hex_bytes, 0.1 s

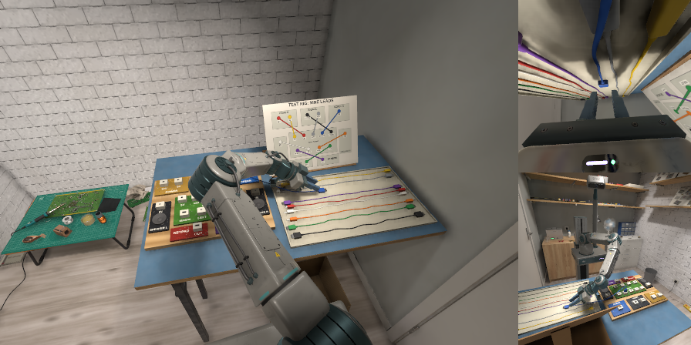R 222 703 688, 82 57 6, -7 -1 100, 26. Base. Head -16 43. Camera 1548, 0 68 73, 100 0 0

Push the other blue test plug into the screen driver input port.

7FE7FF8067F48007F8C3A800800800800800
